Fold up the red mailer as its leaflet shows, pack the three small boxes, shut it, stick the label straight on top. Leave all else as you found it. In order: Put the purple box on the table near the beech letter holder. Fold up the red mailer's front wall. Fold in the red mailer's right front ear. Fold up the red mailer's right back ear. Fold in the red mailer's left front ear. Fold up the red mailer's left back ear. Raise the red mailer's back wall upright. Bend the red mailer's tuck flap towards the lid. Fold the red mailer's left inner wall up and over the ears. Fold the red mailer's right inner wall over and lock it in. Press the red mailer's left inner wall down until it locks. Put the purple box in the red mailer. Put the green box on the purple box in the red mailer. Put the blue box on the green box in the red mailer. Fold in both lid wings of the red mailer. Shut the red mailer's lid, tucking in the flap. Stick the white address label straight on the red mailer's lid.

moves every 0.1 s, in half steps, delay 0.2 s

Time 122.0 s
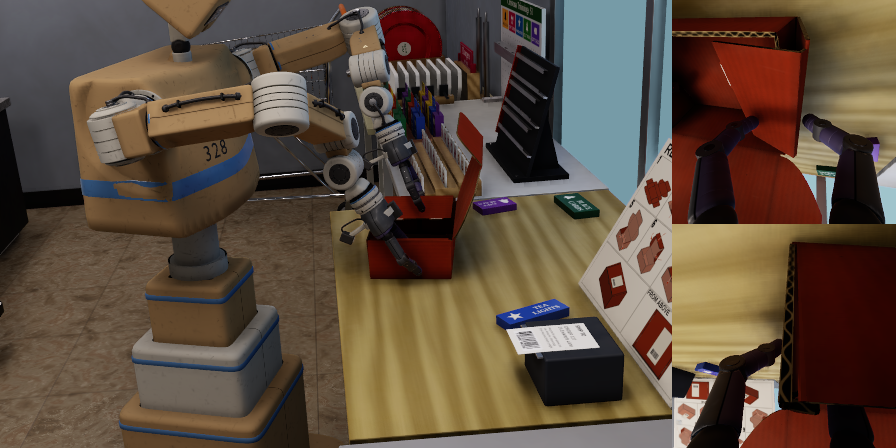C520 R528660627553584488517503599002t500494644i500513644e473571595 L536648684533590472516524596048t500529645i500464646e510564753

L496510484517498495500t500492499i500508499
L498516489524498488500t500492499i500509499
L499518493526498484500t500492499i500510498e496492419
L499520496523500484500t500492499i500510498
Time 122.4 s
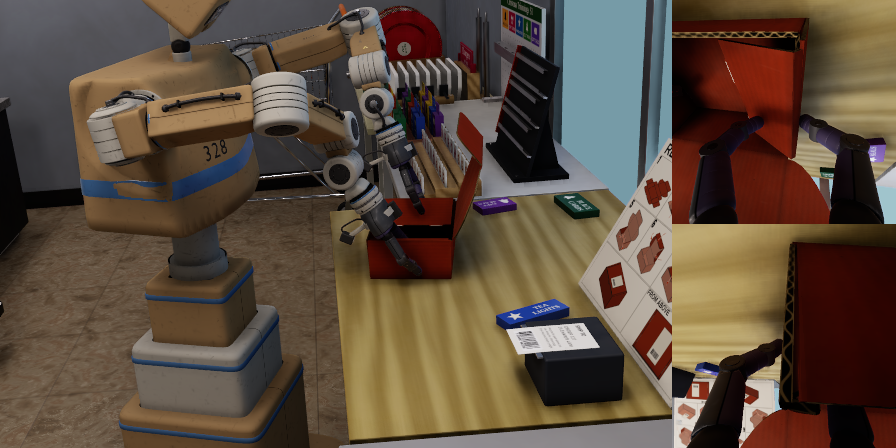C520 R528660627554584488517503599002t500494644i500513644e473571595 L536649682536591481516514598037t500524644i500471645e510563744

L500520500515500486500t500492499i500509498
L501520504506500489500t500492499i500507499
L501518504503500492500t500495500i500503500
L500512503500500494500t500499501i500498501
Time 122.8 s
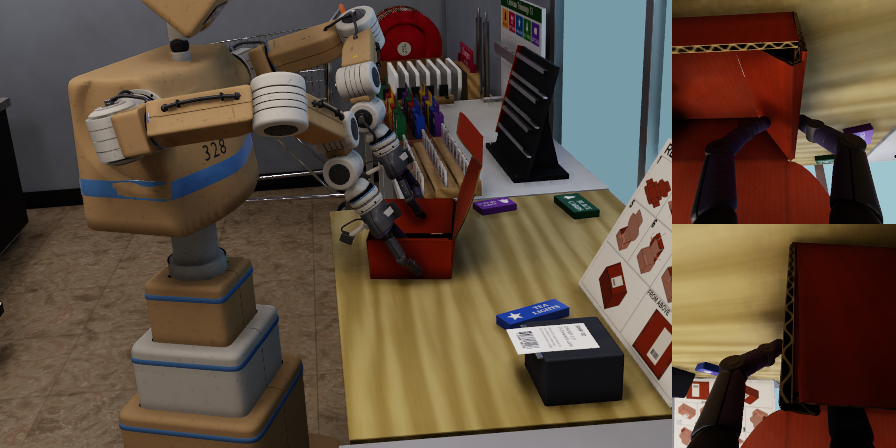C520 R528660627554584488517503599002t500494644i500513644e473571595 L537652683546588492516501599024t500518643i500478644e509563734

Lt500502502i500494502
L500504500t500503502i500492502
R497502497 Lt500498501i500498501
Lt500498501i500500501
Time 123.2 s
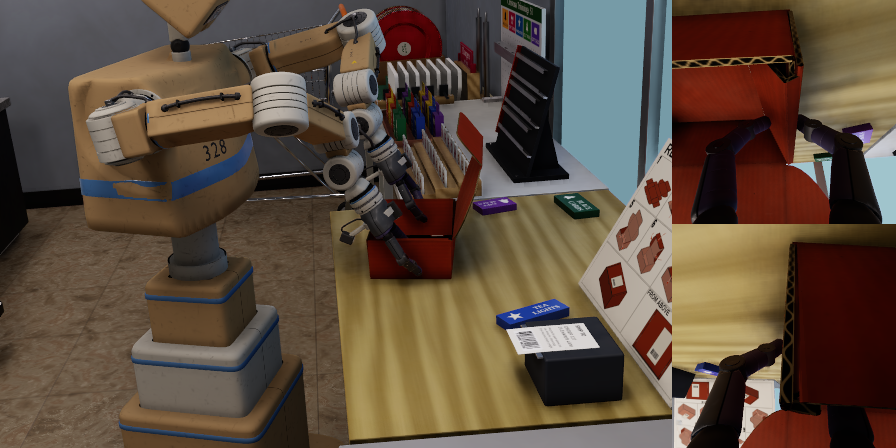C520 R528660627553584488517503599002t500495644i500513644e473571595 L537653683548587492517500599028t500519645i500475645e510564733

Li500500501
Lt500499500i500499501
Lt500497499i500505499
L500502500t500486494i500520493
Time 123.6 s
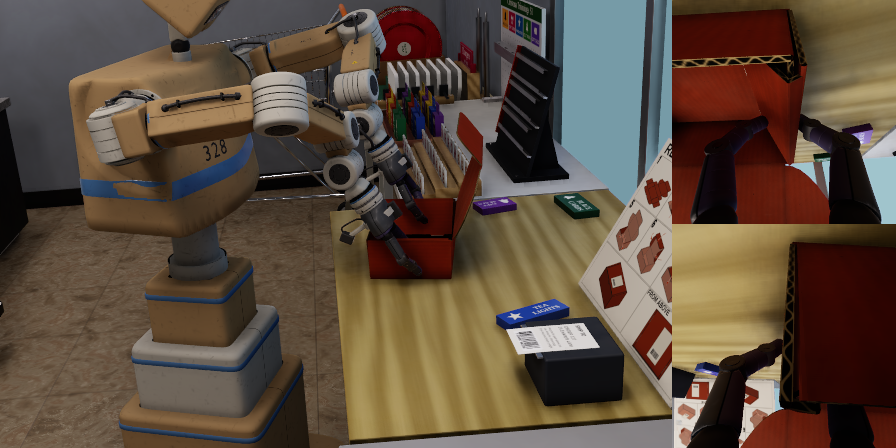C520 R528660627553584488517503599002t500494644i500513644e473571595 L537653683548587492516500599028t500518646i500474646e510564733

L499504501t500481491i500529489
L500508503500500497500t500481491
L500510500499500496500t500481492i500521492
L500510497497500494500t500483493
